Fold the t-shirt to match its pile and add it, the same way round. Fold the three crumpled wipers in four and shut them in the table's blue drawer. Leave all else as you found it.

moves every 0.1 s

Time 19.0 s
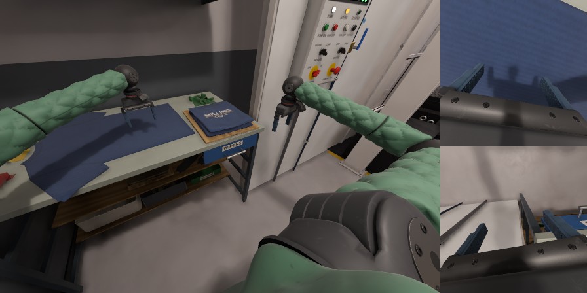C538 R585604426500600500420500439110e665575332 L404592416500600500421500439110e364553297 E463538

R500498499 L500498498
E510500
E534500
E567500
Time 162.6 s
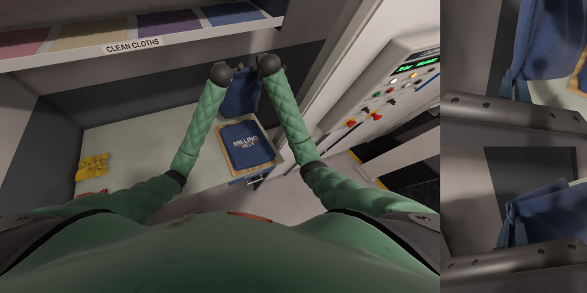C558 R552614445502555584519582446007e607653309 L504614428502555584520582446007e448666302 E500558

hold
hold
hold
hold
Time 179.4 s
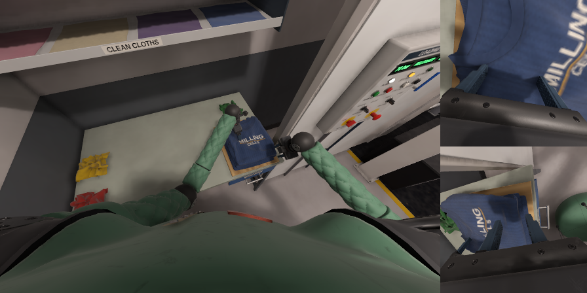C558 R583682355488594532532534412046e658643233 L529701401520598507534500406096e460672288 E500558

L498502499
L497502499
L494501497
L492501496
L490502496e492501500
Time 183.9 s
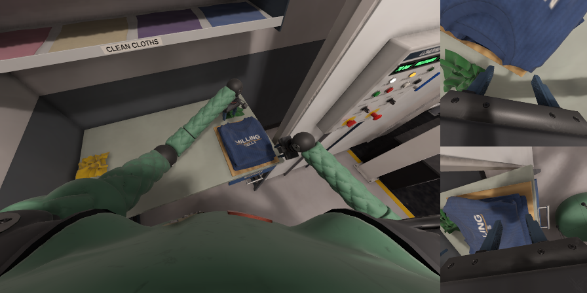C558 R583682355488594532532534412046e659643232 L515678418491600499422492438074e436648327 E500558

L495498510502518502500
L495498509502518502500e493485514
L497498509502518501500e493486513
L496499508502517500500e493488511
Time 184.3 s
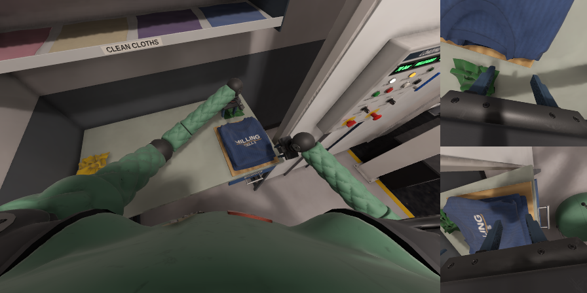C558 R583682355488594532532534412046e659643232 L514678422488599505409491460070e431644331 E500558

L496500509502517500500
L497499509503518500497
L497501508503518499500
L496502509502519499500
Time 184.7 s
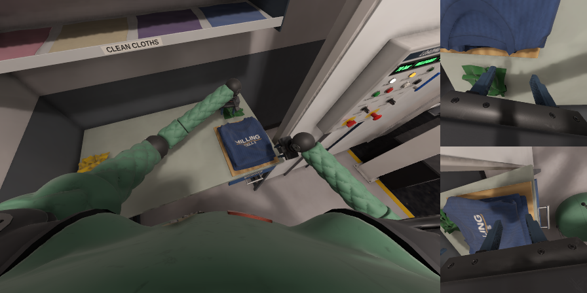C558 R583682355488594532532534412046e659643232 L513679426490599510402492482067e426641334 E500558

L496501510502519499500
L496502509502519499500
L496504509502518499500
L496503509502518498497
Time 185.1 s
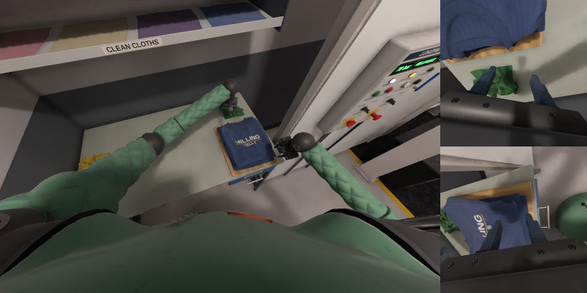C558 R583682355488594532532534412046e659643232 L511681431495599516401493512067e422638335 E500558

L496503509502519498500
L496503509502519498500
L496504510502519498500
L496504509501519498500
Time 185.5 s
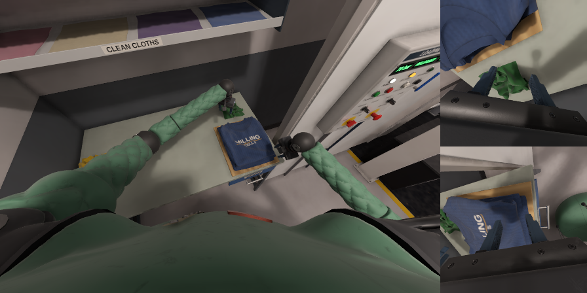C558 R583682355488594532532534412046e659643232 L510683435502598518408495539064e418636336 E500558

L496504508501518498500
L497504508501518498497
L497504508501518498500e498491507
L497503507501517498500
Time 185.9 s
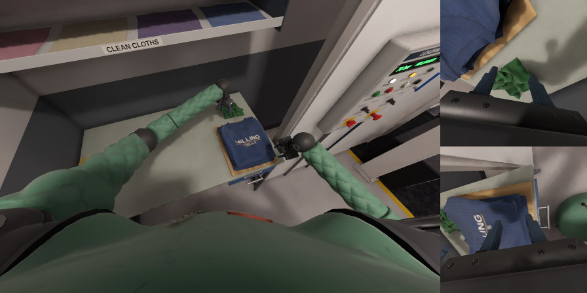C558 R583682355488594532532534412046e659643232 L509686439510598518421496562061e415633338 E500558

L496503507501516498500
L497504506501516497500
L498503506500515497500
L497502505500515498497
